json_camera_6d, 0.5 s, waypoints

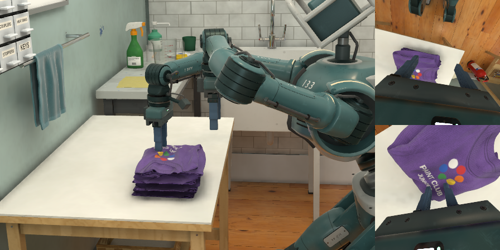R -78 57 1684, 2 96 29, -28 28 -92, 30. L 73 -14 1513, 3 96 28, -12 29 -95, 90. Base. Camera 1406, -2 -96 -29
{"right": {"position": [-0.078, 0.057, 1.684], "rotation": [0.959, 0.063, -0.275, -0.282, 0.280, -0.918], "gripper": 0.030}, "left": {"position": [0.073, -0.014, 1.513], "rotation": [0.992, 0.008, -0.126, -0.123, 0.286, -0.950], "gripper": 0.090}, "base": [0.000, 0.000, 0.000]}

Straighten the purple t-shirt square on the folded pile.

{"right": {"position": [-0.078, 0.070, 1.688], "rotation": [0.959, 0.063, -0.276, -0.282, 0.281, -0.917], "gripper": 0.030}, "left": {"position": [0.073, -0.014, 1.513], "rotation": [0.992, 0.008, -0.126, -0.123, 0.286, -0.950], "gripper": 0.090}, "base": [0.000, 0.000, 0.000]}
